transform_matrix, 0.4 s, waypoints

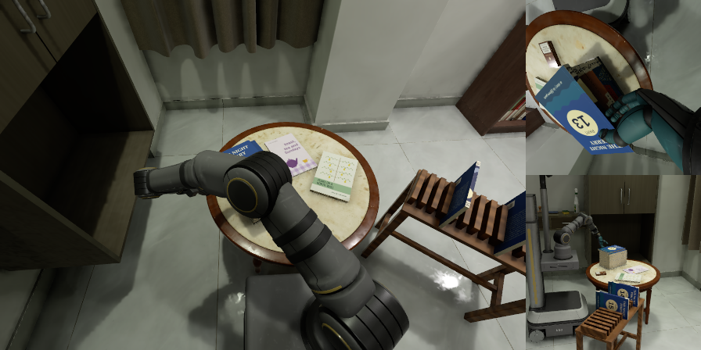R 459 254 639, 62 -78 -7, -4 6 -100, 22, tips 12 22 104, 20 57 105, 6 56 105. Base. Camera 14 156 1231, 60 -3 -80, -5 -100 0
matrix: -0.780 -0.042 0.625 0.459 -0.626 0.056 -0.778 0.254 -0.003 -0.998 -0.070 0.639; gripper: 0.022; thumb: 0.012 0.022 0.104; index: 0.020 0.057 0.105; middle: 0.006 0.056 0.105
base: 0.000 0.000 0.000

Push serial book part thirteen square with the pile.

matrix: -0.780 -0.042 0.624 0.462 -0.625 0.056 -0.778 0.248 -0.002 -0.998 -0.070 0.638; thumb: 0.012 0.021 0.104
